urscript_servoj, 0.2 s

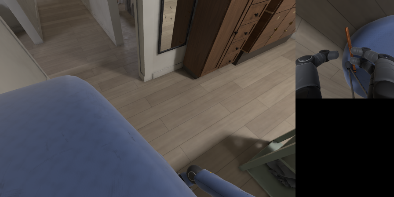R joints 51 9 -126 98 -52 -44 -42, 295 61 245, 0 0 -100, -79 -62 0, 29, tips 0 -27 159, 15 25 160, -15 25 160. Torso joints 558. Base. Head 62 52. Camera 90 64 1367, 29 54 -79, 88 -47 0
servoj([0.8871, 0.1500, -2.1959, 1.7023, -0.9092, -0.7606, -0.7279])
rq_move(206)
set_thumb([0.000, -0.027, 0.159])
set_index([0.015, 0.025, 0.160])
set_middle([-0.015, 0.025, 0.160])
set_torso([0.558])
set_base([0.000, 0.000, 0.0000])
set_head([1.0820, 0.9080])

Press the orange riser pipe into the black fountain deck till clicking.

servoj([0.8901, 0.1543, -2.2084, 1.7068, -0.8955, -0.7600, -0.8264])
set_thumb([0.000, -0.026, 0.158])
set_base([0.000, 0.000, 0.0002])
set_head([1.0805, 0.9085])
